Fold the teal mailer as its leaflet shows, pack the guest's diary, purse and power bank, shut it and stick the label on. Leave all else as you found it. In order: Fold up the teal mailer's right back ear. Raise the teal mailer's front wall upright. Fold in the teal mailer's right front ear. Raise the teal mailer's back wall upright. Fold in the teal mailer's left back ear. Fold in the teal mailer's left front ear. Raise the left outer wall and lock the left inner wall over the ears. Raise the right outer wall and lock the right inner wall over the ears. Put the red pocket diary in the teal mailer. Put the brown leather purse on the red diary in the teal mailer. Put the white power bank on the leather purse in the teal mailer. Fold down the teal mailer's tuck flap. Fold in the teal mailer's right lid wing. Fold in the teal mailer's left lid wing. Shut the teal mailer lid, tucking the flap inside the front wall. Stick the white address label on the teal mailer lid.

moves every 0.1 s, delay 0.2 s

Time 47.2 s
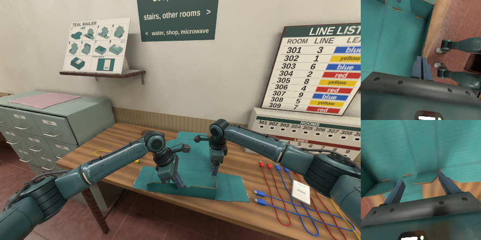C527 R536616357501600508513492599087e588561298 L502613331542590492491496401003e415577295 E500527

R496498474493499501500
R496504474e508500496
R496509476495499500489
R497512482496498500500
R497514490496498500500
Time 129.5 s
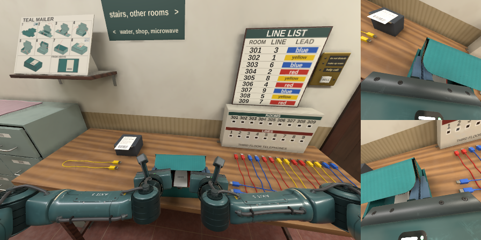C527 R522601338508536593599506489002e593578289 L478601341496536593599491507002e404580288 E500527

hold
R496499498
L501501501500499503500
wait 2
R496499498500498500514
hold
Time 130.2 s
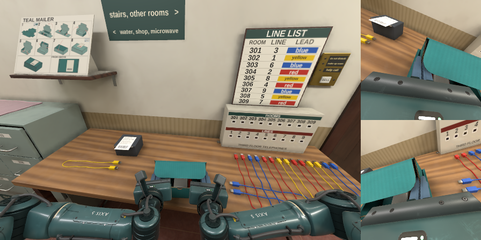C527 R522604336508526596599507489002e593580288 L478603340496526596599490506002e404582286 E500527

L501501501
hold
R500499497
R502493478
R507488461500499500500e506503495
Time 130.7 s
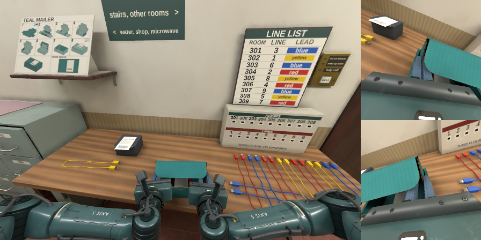C527 R521603336507526596599507491016e593580288 L479603340497526596599491506002e405582287 E500527

R518488466498496498500e521492491
R526489483495493496514e537479485
R522490498493489494500e540470483
R513491505492487493500
R508492508491486492500
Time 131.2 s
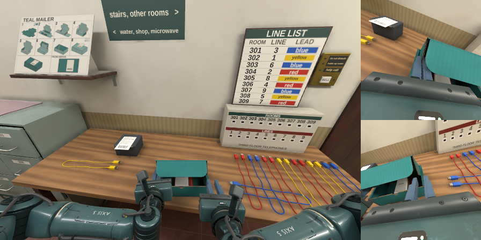C527 R529598323500531595600503499023e606573282 L479603340496526596600492506002e405582287 E500527

R507492510490485492500
R508491509490485492500
R507490507490485492500
R503489506491485492500
R498488506491485492540
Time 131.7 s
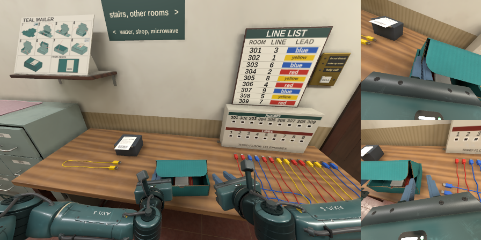C527 R533593327481548586596490527030e620556272 L479603340496526597600493506002e405582287 E500527

R492488506490486492540
R488486506490486492540e496475508 Le500500500
R486485505490485492535e493475511 Le500500500
R486485504490485492500e491477512
R485486504491485492500
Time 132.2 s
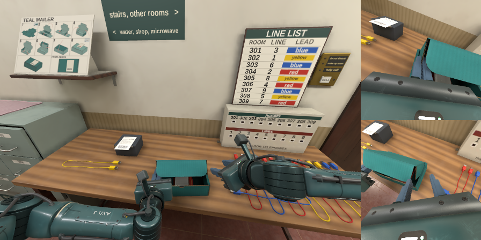C527 R530586330468566568582483555054e620543273 L479603340496526597600493506002e405582287 E500527

R485487504491485492500
R483490504490485492500
R480495504490485492500
R475500503491485492500
R473504503491485492500
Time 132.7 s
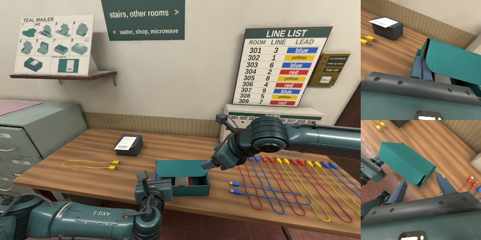C527 R521579333462581545560485578075e612534282 L478603340496526597600493506002e405582287 E500527

R471506503491485491500
R471507503491485491500
R471508503491486492500
R471508503491486492500e459498521
R471507503491485492500e456498519
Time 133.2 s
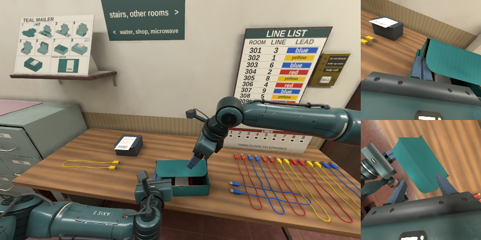C527 R506581334467592519533492594075e593532296 L479603340496526597600493506002e405582287 E500527

R471506504491485492500e453500517
R472507504491485492500
R474506504492486492500
R484504502495492495500
hold
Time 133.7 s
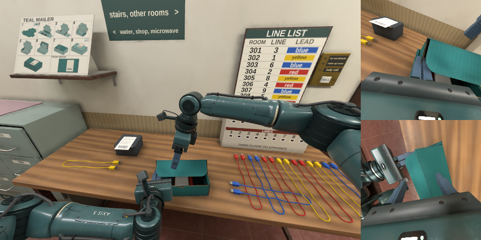C527 R490585335479598494505507600075e567533305 L479603340496526597600493506002e405582287 E500527

hold
R500500501
hold
hold
hold
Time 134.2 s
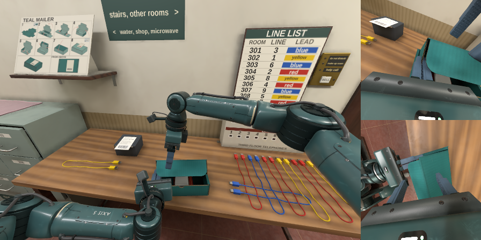C527 R487586335483598491501510600075e565533305 L478603340495526597600493507002e405582287 E500527

R502508501501499500482
R503516501502498500500
R503520501503499500500
R502518501503499500500 L500501500500500500514
R501511500
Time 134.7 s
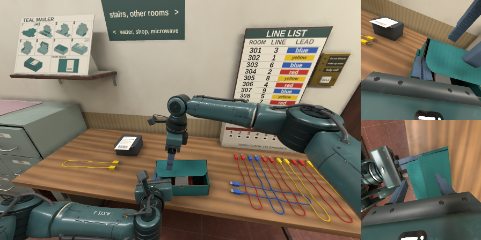C527 R488590336483598492500508600061e566536306 L478603340495526597600493507002e405582287 E500527

hold
hold
L500498497
L498493479e498500498
L493488462499500500500e493501495
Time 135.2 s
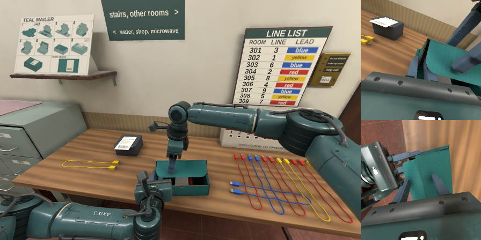C527 R489593336482598495499505600058e567537306 L478603340495526597600493507016e405583287 E500527

L480490469496502498500e476494487
L470495487492504495500e459482479
L472499504489505493500e456475477
L480501513486507492500e462471479
L485502517485508491500e468470480
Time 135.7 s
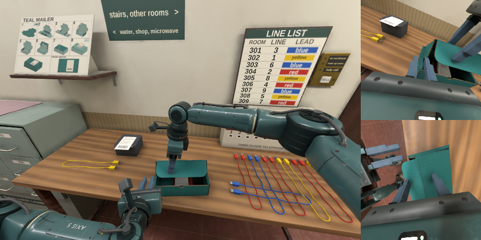C527 R489594336483598495499505600058e567537306 L469599328501534594599489503016e391576279 E500527

L487502518485508490500e473470481
L490502519485508490500
L493503521485508491500
L498505524485509491500
L502506527485509491500
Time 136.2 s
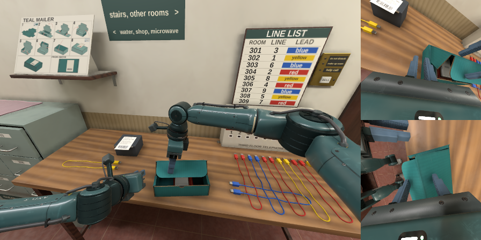C527 R489594336483598495499505600058e567537306 L462600338522556580596472494016e378562270 E500527

L504506528485508490500
L506506528485508490500
L506506528485509491500
L506505528484509491500
L506504527485508490500
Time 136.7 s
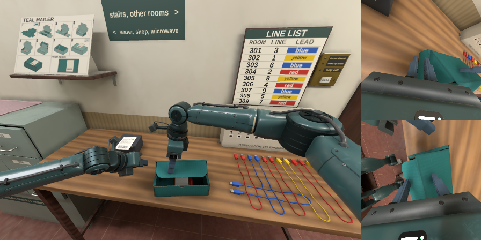C527 R489594336483598495499505600058e567537306 L463603354543570557588454489016e381557277 E500527

L506504527485508490500
L509507524485509491500
L514509520486509491484
L522515512486509491500
R500501500501500500495 L529521504485508491500
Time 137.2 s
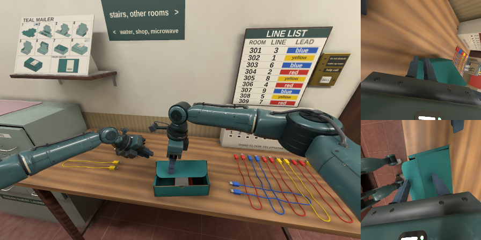C527 R489594336483598495499505600058e567537306 L467607368562573528577437491014e396561290 E500527

R500504500506500500500 L535525497485508491500
R501506500512500500491e508492498 L538525494487507491500
R501507500515500500500 L532517491492505494500
R500506500516500500493 L522508490496502498500e511503503
R500505501514500500500 L511503493
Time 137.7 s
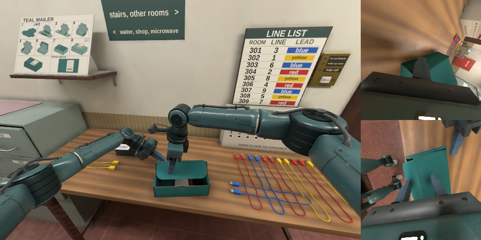C527 R489595336483598507499493600047e570534305 L485618368576565498565424499000e418570299 E500527

R500505501512499500495
R500506501510500500500
R500507500509500500500
R500509498510500500500
R500512497512500500500
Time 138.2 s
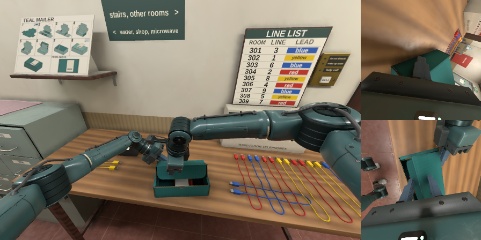C527 R489598336483594530499469595035e572532304 L489619365576564496564424500000e418570299 E500527

R500513496511500500500
R500513496510499500500
R500514496509499500500
R500513497508500500500e494505502
R500509498505500500500e495502501
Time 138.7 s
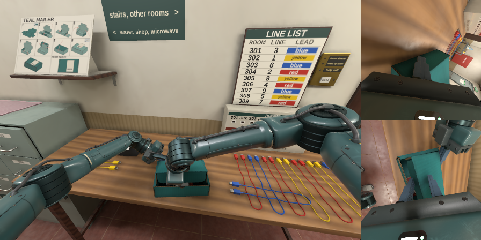C527 R489603334482585549499450587036e571534305 L489619365576564497564424500000e418570299 E500527

hold
hold
hold
R500500500493501499504
R500500499487501498512
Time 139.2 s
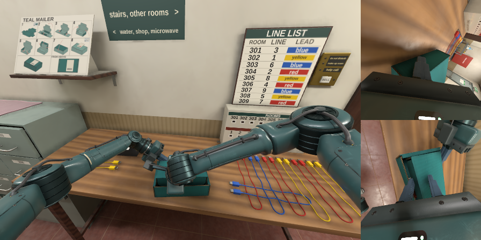C527 R489606333482582555499444583036e570534305 L489619365576564497564424500000e418570299 E500527

R500500497485501499500
R500500495484500500510 L497498501501501501500
R500501493484500501500 L482488506505503505500
R500501494484500501503 L466478512510506509500
R500502494484500501500 L463477511513508510500
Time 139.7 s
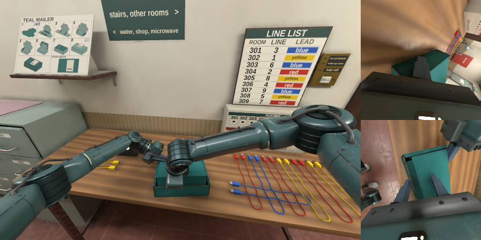C527 R489606332484593533499466594058e571535305 L488618366575566496566425498000e416568299 E500527

R499504496486500500500 L470483506514508511526
R500508496490500500500 L476489502514508512500
R500512497493500500500 L480493500513508512500e483484495
R500515498 L482494500513508511500
R500515499 L483494500513508511500
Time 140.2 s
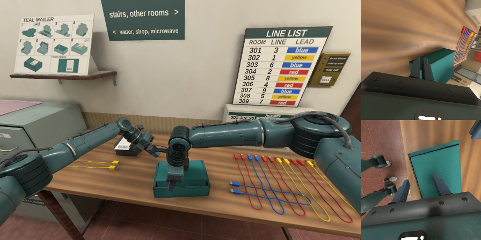C527 R489608329483598511499489599060e571539305 L472609370561579505577443471016e407559297 E500527

R500510500 L483494500513508511500
R500502500 L483494500513508511500
R501483501 L482494500513508512500
R504466503500500500460e507480497 L482493500513507511500
R515465509499500501460 L483492500513507511500
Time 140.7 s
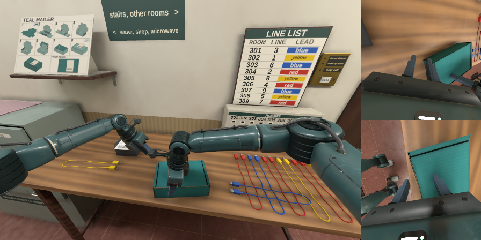C527 R489611329483598509499491600060e571540305 L462606370545587519580470448026e398553293 E500527

R526474516498500502460 L483493500513508511500
R534483522497500502460 L483494500513508512500
R536486523497500502460 L483493501513508511500
R536487523497500502500 L483493501513508511500
R536487523497500502500e519498492 L483494502513508511500e489492489
